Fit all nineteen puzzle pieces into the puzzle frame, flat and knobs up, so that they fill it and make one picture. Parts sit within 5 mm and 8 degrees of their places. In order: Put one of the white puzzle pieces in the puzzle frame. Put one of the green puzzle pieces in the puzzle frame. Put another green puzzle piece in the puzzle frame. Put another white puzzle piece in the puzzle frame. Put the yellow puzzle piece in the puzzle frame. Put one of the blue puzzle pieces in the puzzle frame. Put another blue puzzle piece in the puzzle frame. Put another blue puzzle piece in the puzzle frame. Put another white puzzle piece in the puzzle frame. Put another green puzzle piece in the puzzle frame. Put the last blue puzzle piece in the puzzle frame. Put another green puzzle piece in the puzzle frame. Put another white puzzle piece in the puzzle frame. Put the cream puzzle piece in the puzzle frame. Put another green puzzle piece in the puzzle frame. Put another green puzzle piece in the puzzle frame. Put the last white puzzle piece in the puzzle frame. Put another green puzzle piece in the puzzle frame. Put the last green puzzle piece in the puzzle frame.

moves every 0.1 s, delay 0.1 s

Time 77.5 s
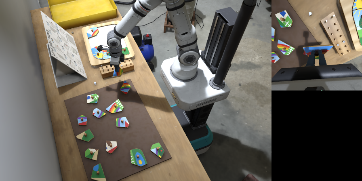C553 R466770502501600499511501599011e529645502

R472501547501494501500
R472501547500494500500
R472501547500494500500
R473501547501494500500
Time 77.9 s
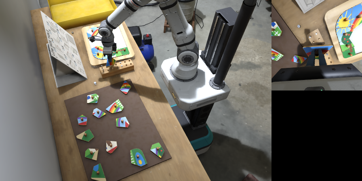C553 R454770523501600499502501600011e520649511

R473500546501494500500
R473500546501494501500
R473501547501494501500
R473500547500493500500
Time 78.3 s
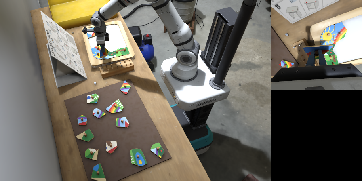C553 R443770543501600499493501600011e511656520

R473500546500494500500
R473501546501494500500
R473501545501494500500
R474506544500494501500
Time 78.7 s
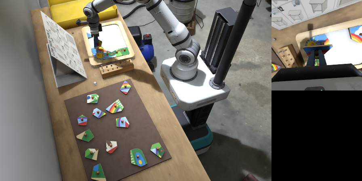C553 R433771561501600499484501599011e504664528

R477512540500494501500
R482519530501494500500
R488523519501494500500
R494522510501495501500
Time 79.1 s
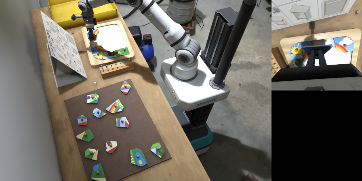C553 R422777579502600499474501597011e494679539

R498516504500497501500
R500508501
hold
R500500500
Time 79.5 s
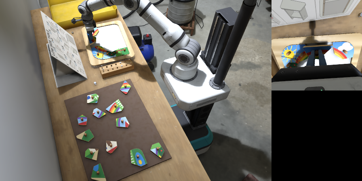C553 R421783581501600500470501595011e493682540

hold
R501501500
R502506501
R503511502
R503514502
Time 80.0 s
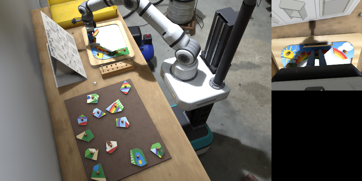C553 R422785581501600500470501595011e493682541

R501515501
R500514500501500500500
R500511499
R499508498
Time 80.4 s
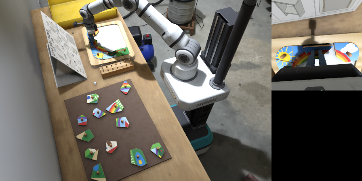C553 R422791582501600500470500595011e491685542

R498506497
R499504498
hold
hold
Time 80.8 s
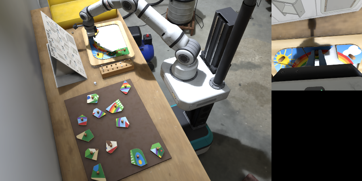C553 R422793581501600500470500595011e491686542

R500501500500499500519
hold
R500501500500500500500
hold
hold
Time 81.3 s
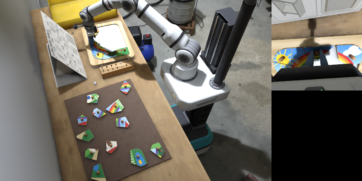C553 R422794581501600500470500595026e491686542

hold
R500495500
R501488500
R502478498500502500500
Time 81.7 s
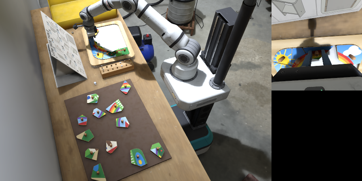C553 R422792581501600500470500595030e491685541

R504470495500505500500
R509467486500508500500
R517470473500512500500
R523478462500514500500
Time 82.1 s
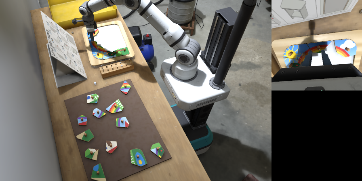C553 R425780576501600500479500598030e497674536

R528488456499515500500
R529496454499515500500
R529499453500515499500
R529500453500515499500
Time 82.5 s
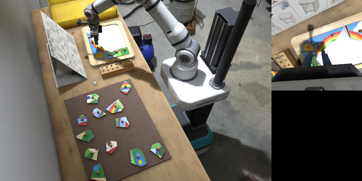C553 R436775557500600500501500600030e507661525

R530500453499515500500
R530500454499514500500
R529500454500514500500
R529500453500515499500
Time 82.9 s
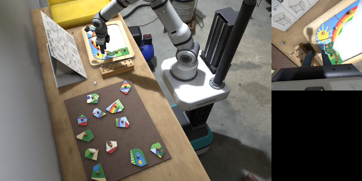C553 R449775536500600500523500597030e516652514

R530500453499515499500
R529499454499515500500
R529499454499515500500
R529500453499514500500
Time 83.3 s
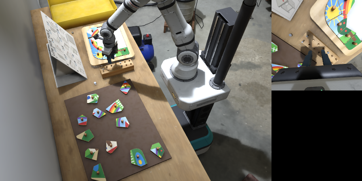C553 R461775516500600500545500589030e525647505

R529500453500514500500
R528504454500515499500
R527510457499515499500
R522518465499515500500
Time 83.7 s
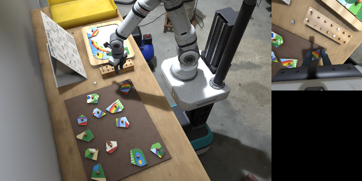C553 R474776495500600501564499577030e531644497

R515525475499515500500
R508526486499513500500
R502521494500510500500
R501513498500506500500
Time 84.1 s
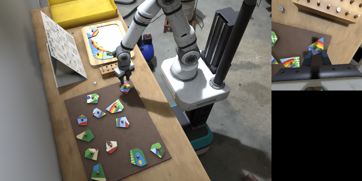C553 R479786486500600501578500562030e525647493

hold
hold
hold
R499508500499500500500
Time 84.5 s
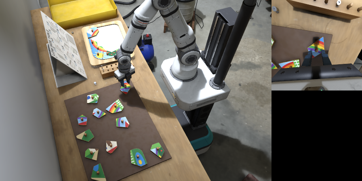C553 R480788486500600501581500559030e523647493

R499515500
R499516500
R500512500
R500506500
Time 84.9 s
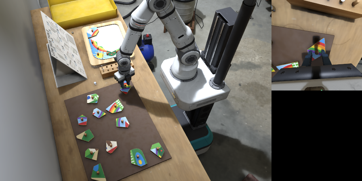C553 R479794486500600500581500559030e517651492

hold
hold
hold
R501500500500500500470
hold
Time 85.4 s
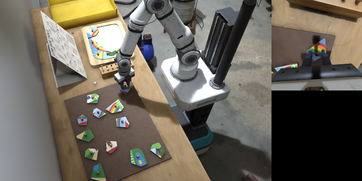C553 R479795486500600500581500559030e517651492

hold
hold
hold
hold
